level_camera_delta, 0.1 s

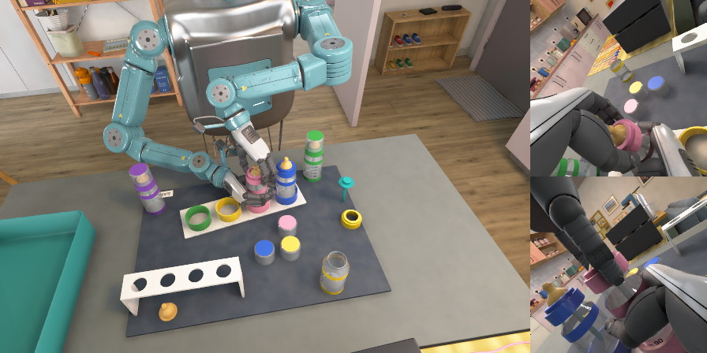R -12 664 582, 99 16 7, 7 0 -100, 4, tips 14 29 121, 18 54 121, 5 41 115. L -52 598 581, 0 100 0, -76 0 65, 48, tips 15 -13 125, 21 -77 126, 4 -76 125. Base. Camera 734, -3 72 69, 100 5 0

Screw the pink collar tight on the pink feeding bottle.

R500501500500500500496t503531490i502483493m500496497 L500500500500500500480t503459488i499527493m500513496
